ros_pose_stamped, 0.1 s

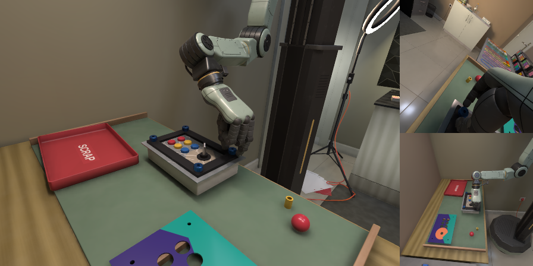R 377 385 894, -1 -1 -100, -46 89 0, 13, tips 20 34 149, 20 79 150, 8 54 78, -13 50 70. Base. Camera 608 860 1166, -26 -87 -41, -96 27 3
pose: {position: {x: 0.3769, y: 0.3849, z: 0.8942}, orientation: {x: 0.237, y: -0.972, z: 0.002, w: 0.003}}
gripper: {position: 0.0132}
thumb: {thumb_x: 0.0197, thumb_y: 0.0340, thumb_z: 0.1485}
index: {index_x: 0.0203, index_y: 0.0789, index_z: 0.1504}
middle: {middle_x: 0.0083, middle_y: 0.0535, middle_z: 0.0777}
ring: {ring_x: -0.0134, ring_y: 0.0505, ring_z: 0.0698}
base: {forward: 0.0000, left: 0.0000, turn_left: 0.000}

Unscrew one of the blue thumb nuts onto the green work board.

pose: {position: {x: 0.3759, y: 0.3855, z: 0.8929}, orientation: {x: 0.073, y: -0.997, z: 0.004, w: 0.000}}
gripper: {position: 0.0134}
thumb: {thumb_x: 0.0195, thumb_y: 0.0336, thumb_z: 0.1485}
index: {index_x: 0.0200, index_y: 0.0788, index_z: 0.1503}
middle: {middle_x: 0.0083, middle_y: 0.0525, middle_z: 0.0827}
ring: {ring_x: -0.0134, ring_y: 0.0485, ring_z: 0.0778}
base: {forward: 0.0001, left: 0.0000, turn_left: 0.000}
